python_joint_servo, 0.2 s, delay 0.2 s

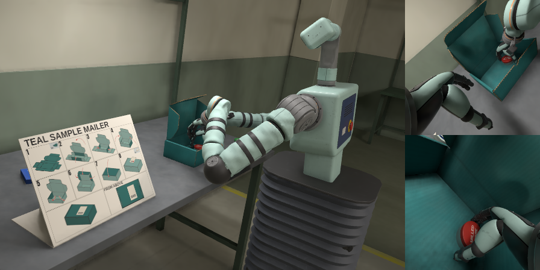R joints 52 25 -51 86 44 -89 86, 564 -62 799, 0 0 -100, 100 1 0, 68, tips 13 0 105, 18 79 106, 3 81 106. L joints 32 44 -23 132 69 -106 80, 447 154 930, 3 -15 -99, -98 20 -6, 75, tips 13 5 104, 18 -83 106, 3 -83 106. Torso joints 239. Base. Camera -279 1414 1441, 47 -82 -32, -84 -53 14
right.servo_j([0.909, 0.435, -0.883, 1.509, 0.774, -1.558, 1.499])
right.gripper.move(0.068)
right.move_thumb(0.013, 0.000, 0.105)
right.move_index(0.018, 0.079, 0.106)
right.move_middle(0.003, 0.081, 0.106)
left.servo_j([0.566, 0.765, -0.406, 2.297, 1.211, -1.847, 1.395])
left.gripper.move(0.075)
left.move_thumb(0.013, 0.005, 0.104)
left.move_index(0.018, -0.083, 0.106)
left.move_middle(0.003, -0.083, 0.106)
torso.move(0.239)
base.move(0.000, 0.000, 0.000)

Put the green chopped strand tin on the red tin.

right.servo_j([0.931, 0.453, -0.876, 1.550, 0.824, -1.613, 1.524])
right.gripper.move(0.078)
right.move_thumb(0.013, -0.006, 0.105)
right.move_index(0.018, 0.085, 0.106)
right.move_middle(0.003, 0.086, 0.106)
left.servo_j([0.565, 0.764, -0.407, 2.297, 1.209, -1.846, 1.393])
left.move_thumb(0.012, 0.004, 0.104)
